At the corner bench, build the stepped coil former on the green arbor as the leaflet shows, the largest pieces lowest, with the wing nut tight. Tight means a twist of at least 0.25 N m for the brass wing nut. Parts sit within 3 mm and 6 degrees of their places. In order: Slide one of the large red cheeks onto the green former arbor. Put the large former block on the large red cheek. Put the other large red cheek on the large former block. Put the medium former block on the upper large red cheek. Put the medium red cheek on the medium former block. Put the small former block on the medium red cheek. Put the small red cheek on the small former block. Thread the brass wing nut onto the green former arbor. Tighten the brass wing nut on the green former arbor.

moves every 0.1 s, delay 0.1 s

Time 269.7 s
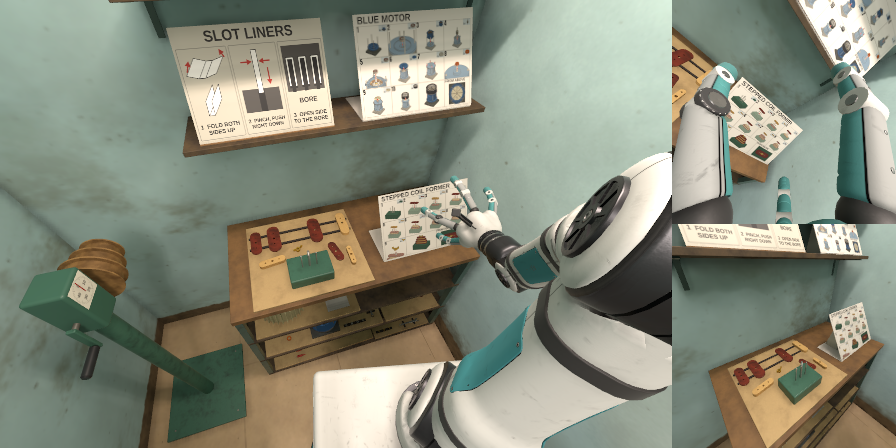C549 R581632379489529595599506510158t500410647i585472647m553573647r447573647l415472647e550534271

hold
B503502502
B511507509
R499500501 B522514517
B533520525
R497501504 B541525531
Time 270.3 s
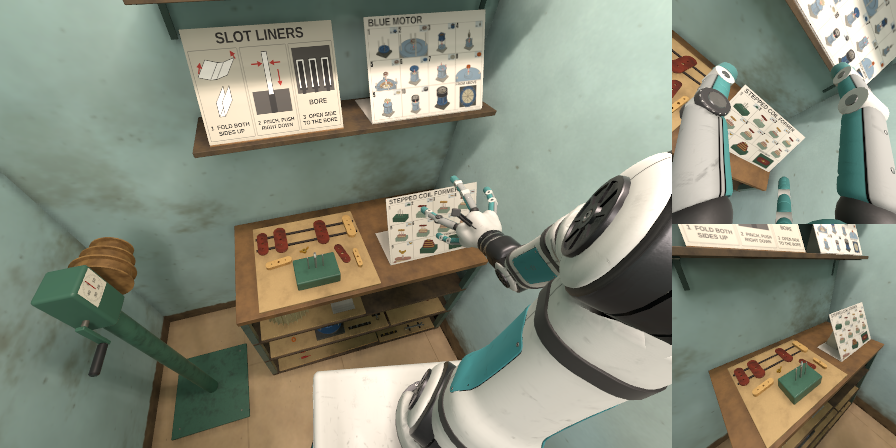C548 R581632380489529595599506510158t500410647i585472647m553573647r447573647l415472647e550534271

B545529535
B547531536
B546530535
B542527532
B535522528
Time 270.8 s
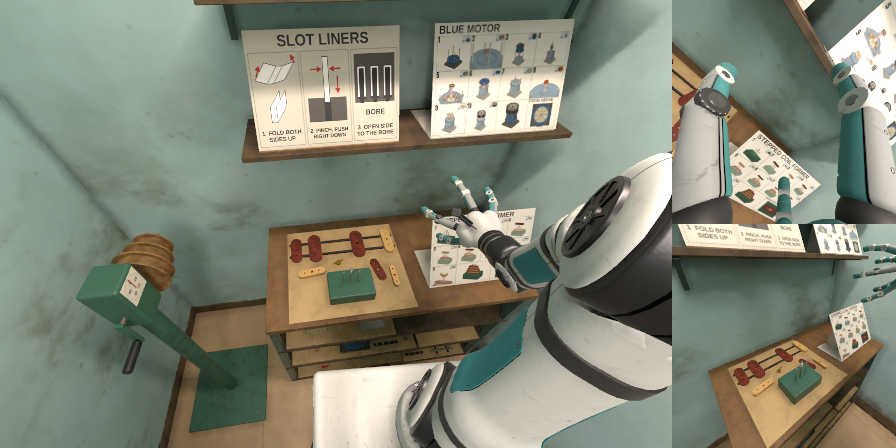C549 R582632379489529595599506510158t500410647i585472647m553573647r447573647l415472647e550534270

B526516521
B515509512
hold
hold
hold
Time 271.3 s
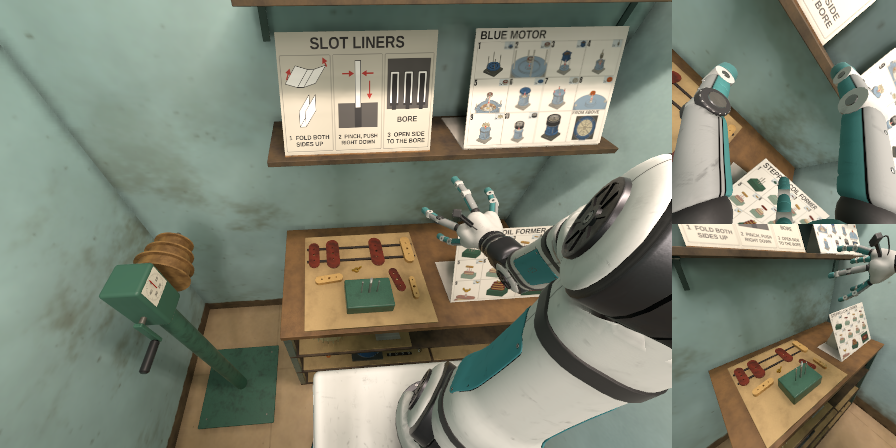C549 R582632379489529595599506510158t500410647i585472647m553573647r447573647l415472647e550534270

hold
hold
hold
hold
hold
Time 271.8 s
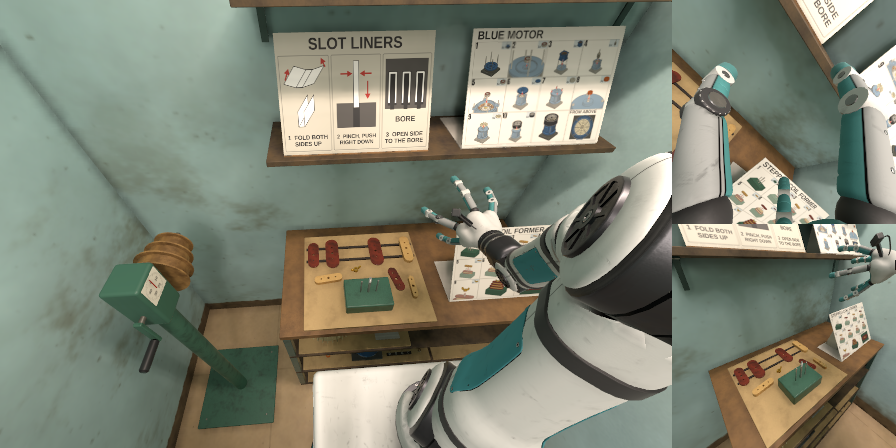C549 R581632379489529595599506510158t500410647i585472647m553573647r447573647l415472647e550534271

Ri501500500l499500500
Ri507498497l493498497
Ri514496493l486496493
Ri518494489l482494489
hold
Ri512496491l488496491
Ri510497492l490497492
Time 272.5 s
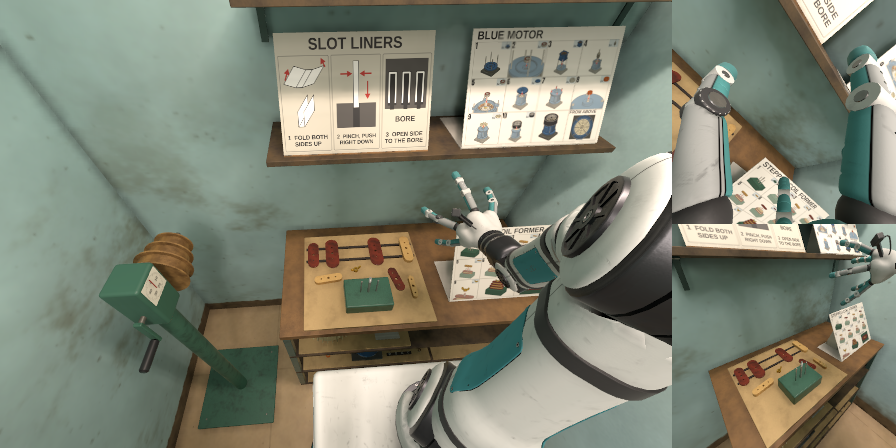C549 R581632379489529595599506510158t500410647i604466637m553573647r447573647l396466637e550534271

hold
hold
R488498505502493492500t500503500i502499498m498498500r502498500l498499498
R474500509503484484500t500506500m496495500r504495500
R462517509497478482500t500509500m495493500r505493500
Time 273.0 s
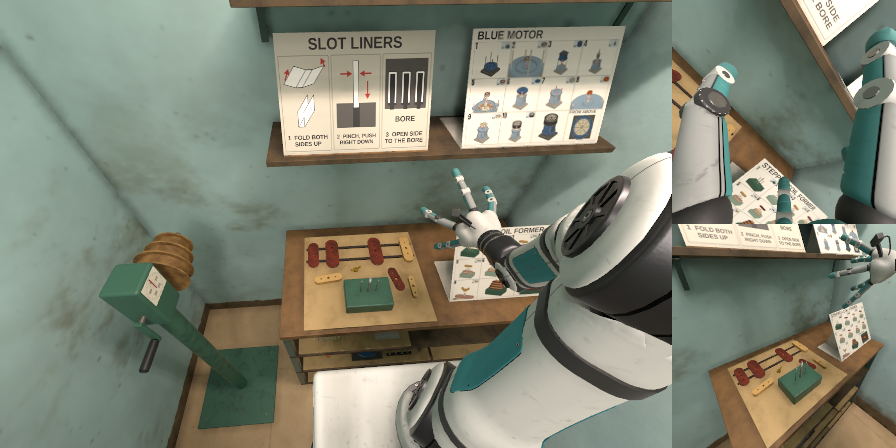C549 R578632381484529595598497517158t500412647i612464629m552571647r448571647l388464629e550534272

R455536506491474481500t500510500m494492500r506492500
R453551500486471479500t500509500m494492500r506492500
R456560494482468477500t500507500m494491500r506491500
R466563490481467474500t500505500m494491500r506491500
R478561490483466471500t500505500m494491500r506491500
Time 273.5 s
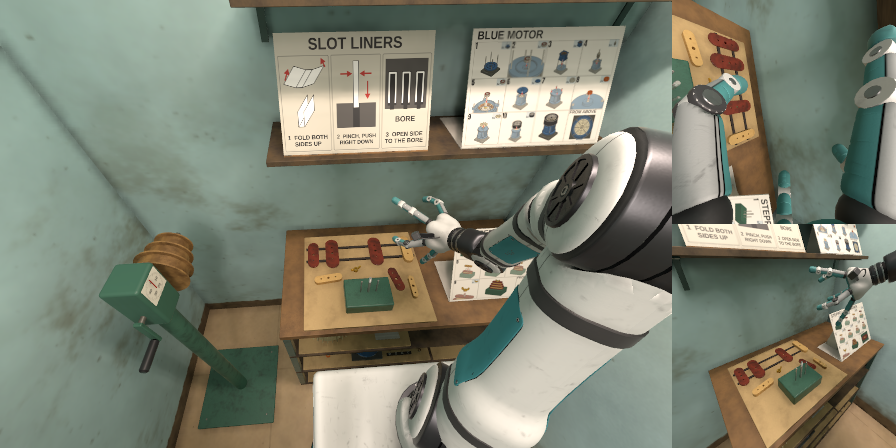C549 R556653381459554573575474561133t500425647i613463629m543560647r457560647l387463629e554536283

R493555495487466469500t500506500m494491500r506491500
R504548503491466467500t500507500m493491500r506491500
R511539516495466467500t500508500m493491500r507491500
R515532528499466468500t500508500m493491500r507491500
R514526541503467469500t500509500m494491500r507491500
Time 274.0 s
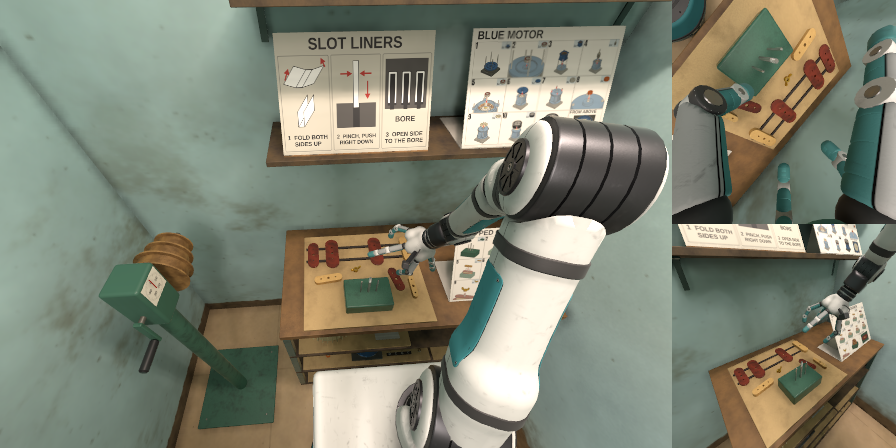C549 R553682381469589533505467594104t500435647i613463629m534546647r466546647l387463629e555544303

R510521551506467471500t500508500m497496500r503496500
R501518559507466475500t500508500m498497500r502497500
R492517564506465480500t500509500
R486522563503466483500t500505500
R484529557500467485500t500505500
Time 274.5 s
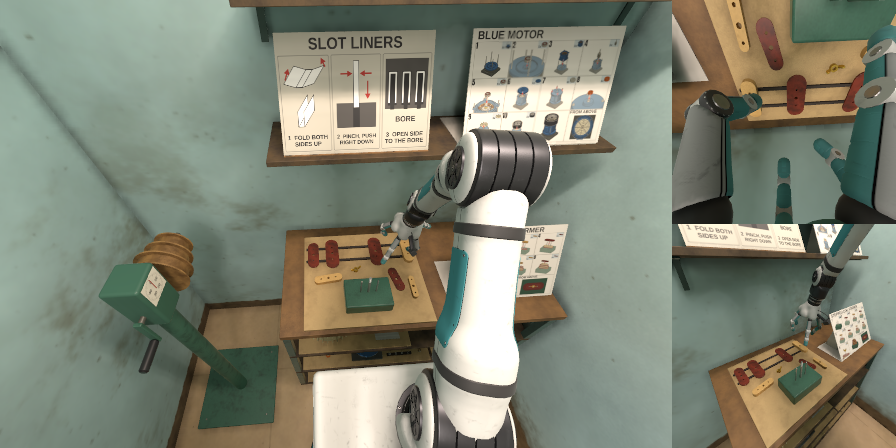C549 R555696413496595531429476566082t500450647i613463629m528539647r472539647l387463629e550563328

R484538546495471488500t500503499i499501501m497497499r503497499l501501501
R485545534491474491500i500501500m500500499r500500499l500501500
R488546523488477494500t500501500i501500500l499500500
R492544513486479497500m501501500r499501500
R494540506485482498500
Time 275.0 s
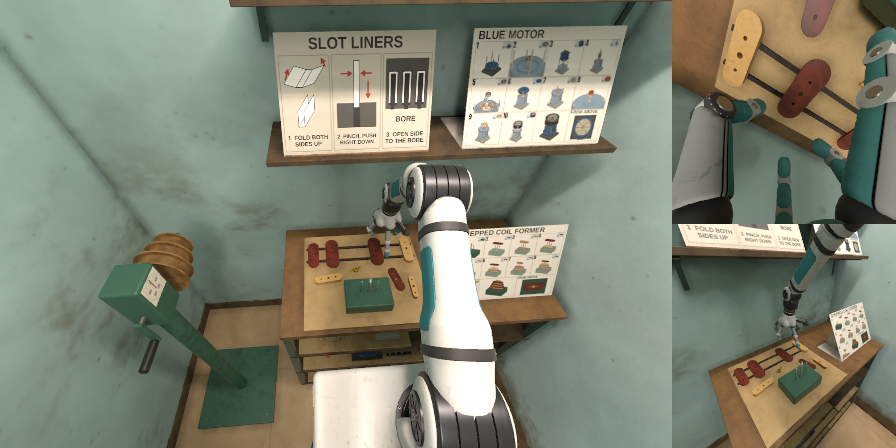C549 R548716432501598518404496527077t500453646i613464629m527538646r473538646l387464629e546588343

R497535502488487499500
R499527500493492500500
R501514499
hold
R501498499500500500500
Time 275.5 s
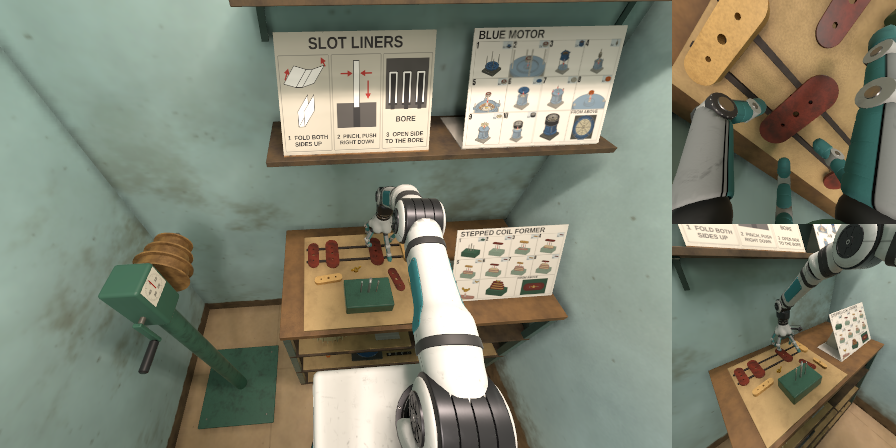C549 R546733433500600500400500506078t500453647i613464629m528538646r472538646l387464629e545612349

hold
hold
hold
hold
R501498498
hold
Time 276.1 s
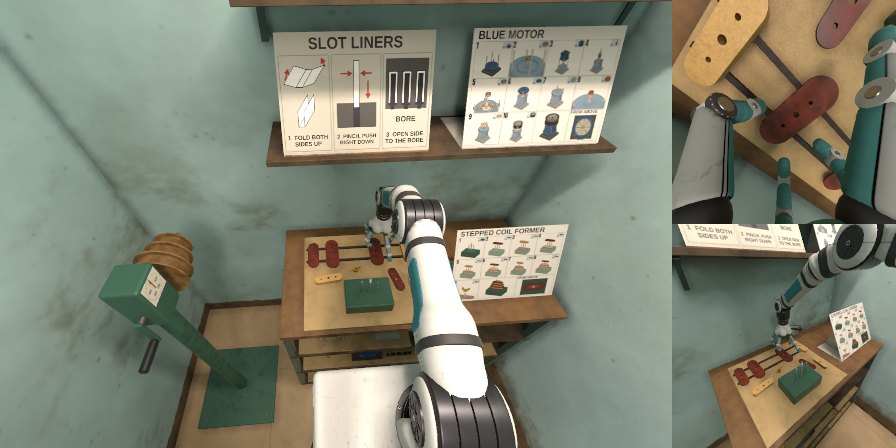C549 R546732434500600499400500506078t500453647i613464629m528538646r472538646l387464629e545612349

hold
R500500499t500501500
R495507500500498500500t500502499i499500501l501500501
R490516501500496500500t500505499i497501503m498497500r502497500l503501503
R490523501501496501500t500501500i499500500m500500501r500500501l501500500
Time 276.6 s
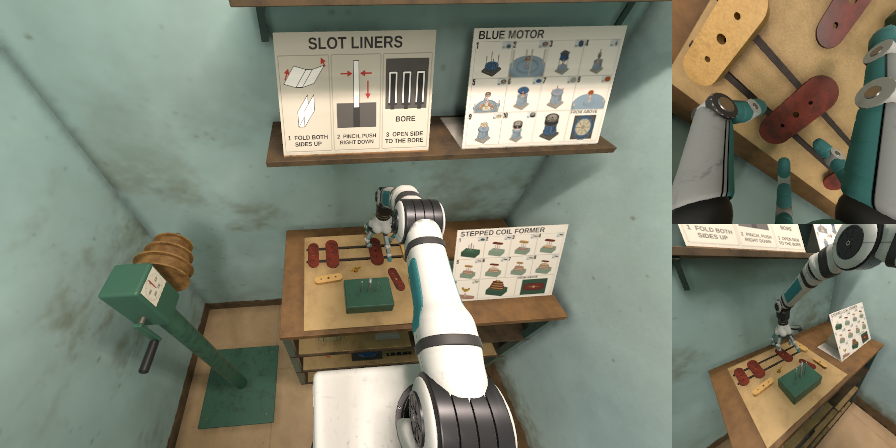C549 R545733434500600499400500505078t500454647i613464629m528538646r472538646l387464629e544613349

R493524501501497501500t500503500i499500501m498497500r502497500l501500501
R497521500500498500500t500498500i501499499m501500500r500500501l499499499
R499516499m500500499r500500499
R500508499m500501500r500501500
hold
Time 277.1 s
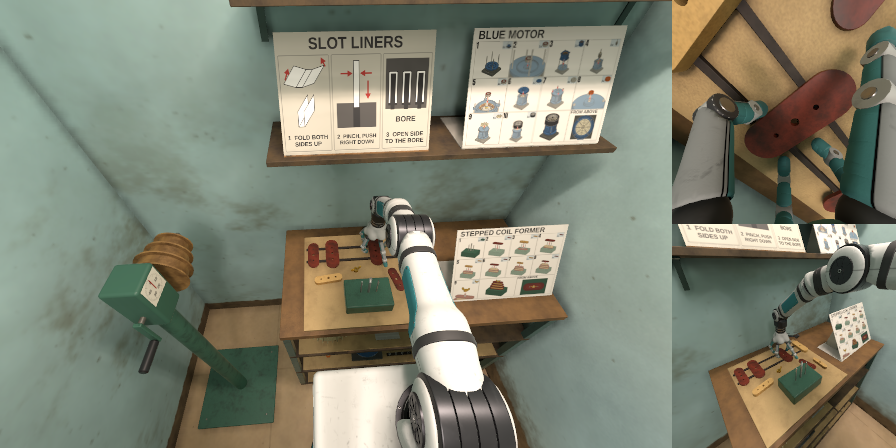C549 R542746434500600499400500500074t500455646i612463630m527536646r474537647l388463630e543626350

R501499499
hold
Rt500501501m499499500r501498500
Rt500504501m497496500r503495500
Rt500504500
Rt500506500m497496500r503496500
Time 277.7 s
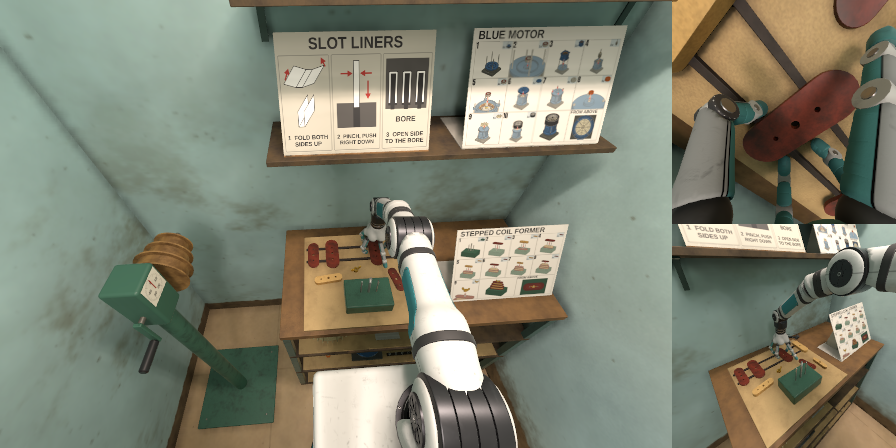C549 R542746434500600499400500500068t500458647i612463630m525534647r476534647l388463630e543626350

Rt500506500m497496500r503496500
Rt500501500m498496500r500499500
Rt500499499m498496500
Rm497496500
Rt500501500m500499500
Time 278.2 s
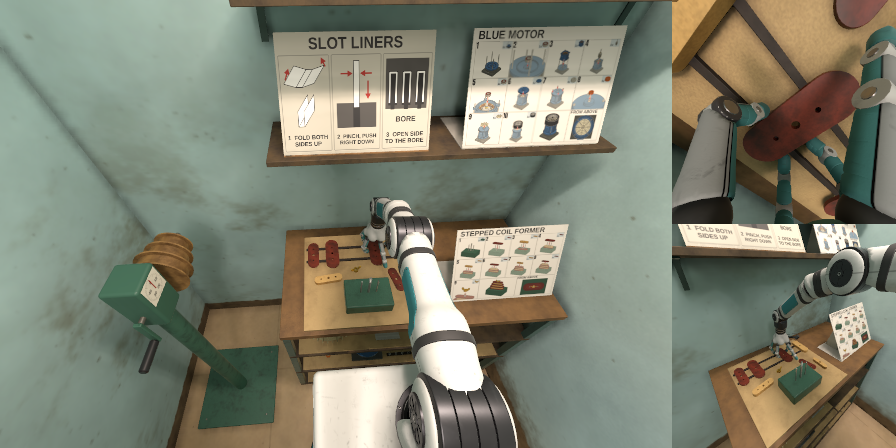C549 R542746434500600499400500500063t500458647i612463630m521529647r476533647l388463630e543626350

Rt500510498i498501501m497496498r505494498l502501502
Rt500518495i496502504m494491496r509488496l505502504
Rt500522491i494502505m490486493r511484493l506502505
R500497499t500520492i494502505l506502505
R500488498t500520492i494502505m491484494r509483494l506502505
R500476495501502500500i494502505m492484494l506502505
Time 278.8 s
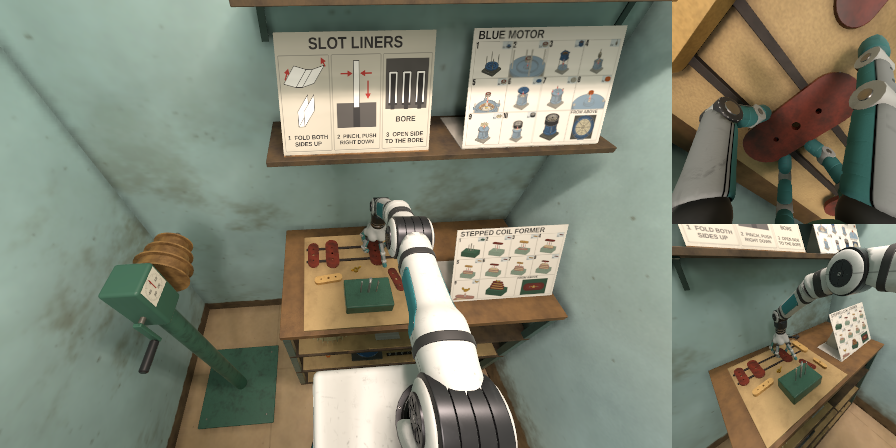C549 R542746434500600499400500500058t500462646i606466635m519530646r479532646l394465635e543624350

R499466486501512500500i494502504m493484494l506502504
R498462475500523500500i494502504l506502504
R497460466499529500500i495501503r508483493l506502504
R496461459499532500500i494502503l506502504
R495461455499533500500
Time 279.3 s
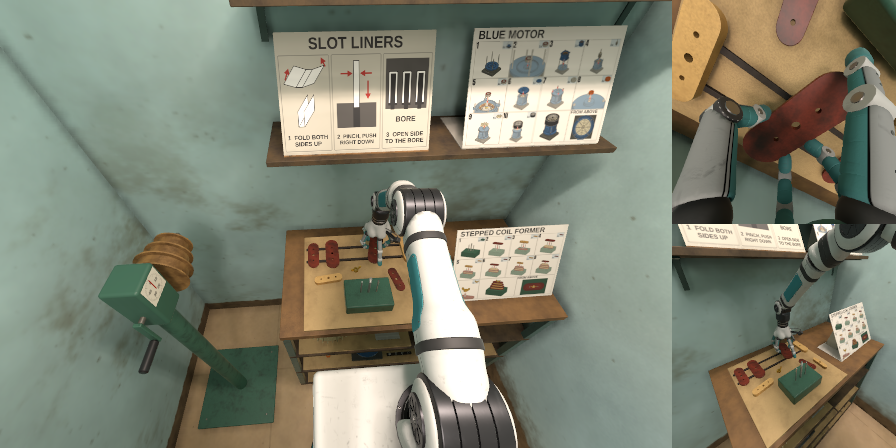C549 R541727423500600501406500534058t500462646i598468641m519529646r479531646l403468642e542593345

R495460453499534501500i496502502m493484494r507483494l502501501
R494460451499535501500i495502503
R494462448499535500500
R494471448499535500500m494483494l501500500
R495484449499535500500
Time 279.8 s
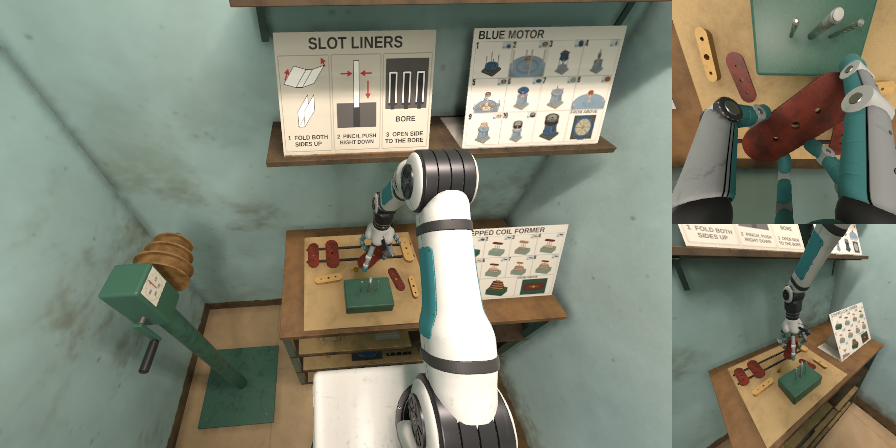C549 R538709400500600501439499580058t500462646i594470643m519529646r478531646l406470643e540569333

R496497456499535500500i497501501l502501501
R497505465499535500500m495483493l503501501
R498506478499526501500
R499502491499512501500i496501502l503501501
hold
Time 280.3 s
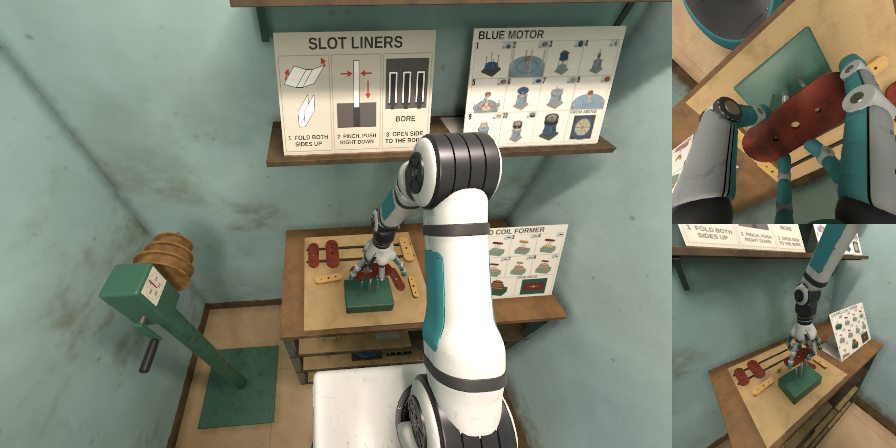C549 R535707380500600500498500600058t500462646i594470643m519529646r478531646l410471645e539559324

R501499499
hold
R501499498m496483494r507483494
R501500496
R501500495
R501500494
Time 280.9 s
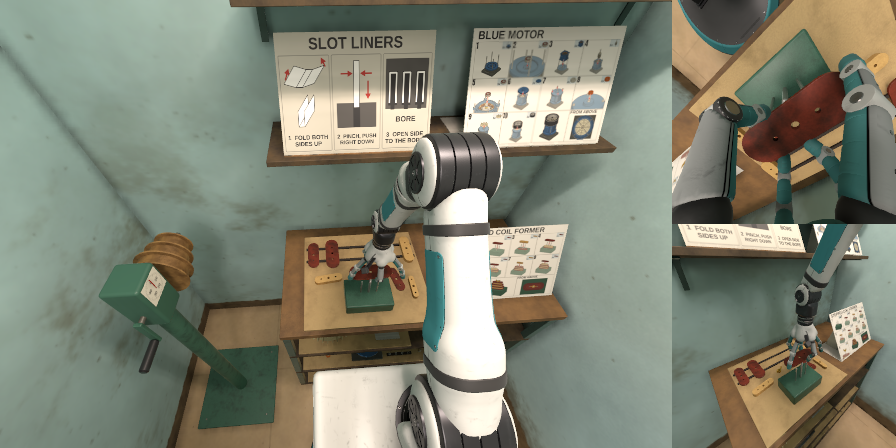C549 R535707379500600500498500600058t500461646i593469643m520529646r478531646l411471645e539559324

R502500494
R502500494500500501500
R501500495m496482494r506482494
R501500495
R501500494500499501500
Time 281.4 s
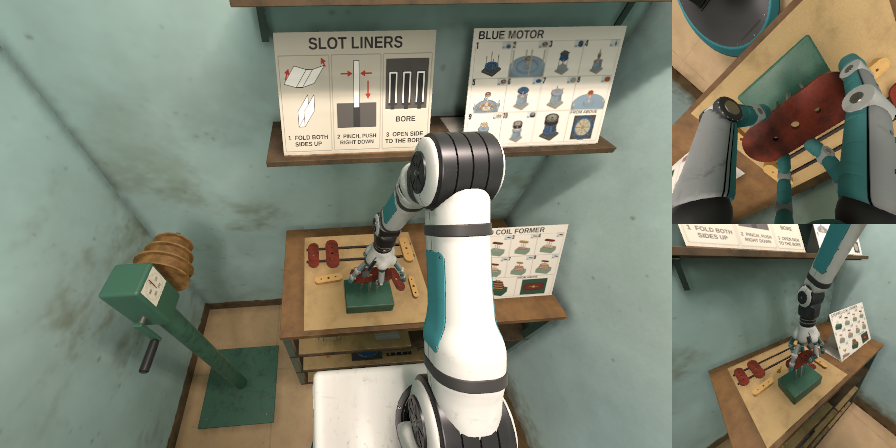C549 R535708377499600500498500600058t500461646i593469643m520528646r478530646l411471645e539558323

R501500494
R501501496
R501502498
R501504499m497482493
R501504499
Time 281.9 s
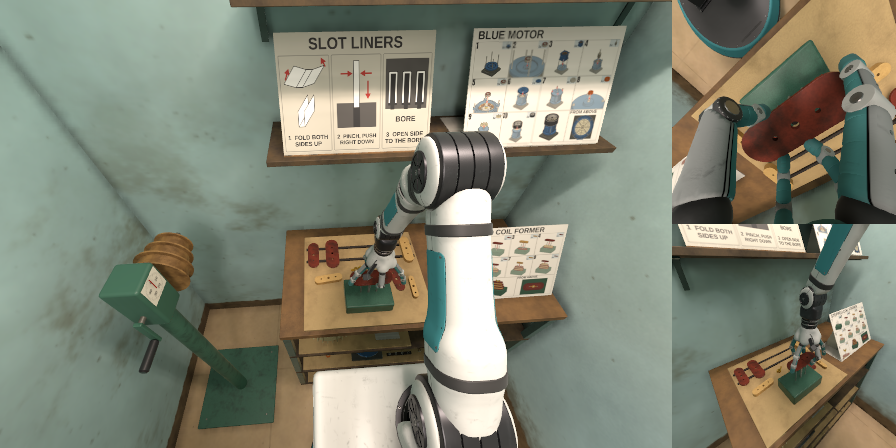C549 R535709375498600500497500600058t500461646i593469643m520528646r478530646l411471645e540558324

R501504499
R501504498
R501504499
R501504499
R501505499
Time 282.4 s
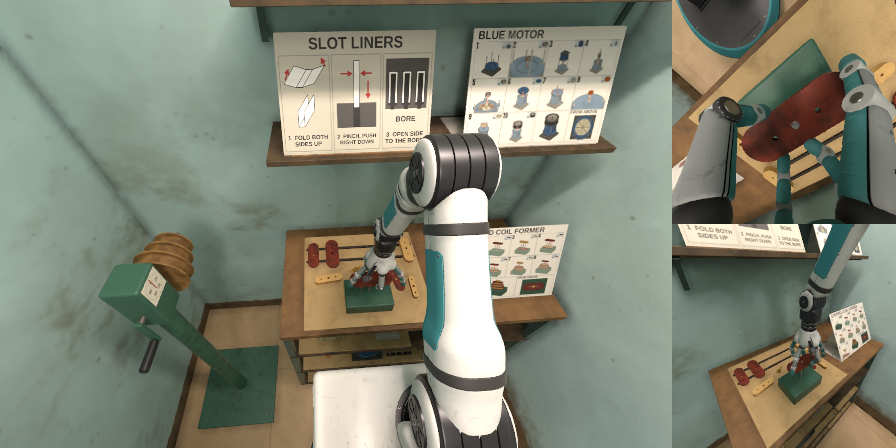C549 R535712375498600499497500600058t500461646i593469643m520528646r478530646l411471645e539560325

R501505499
R501504499
R501504498m498482493r506483494
R501504498
R501504499
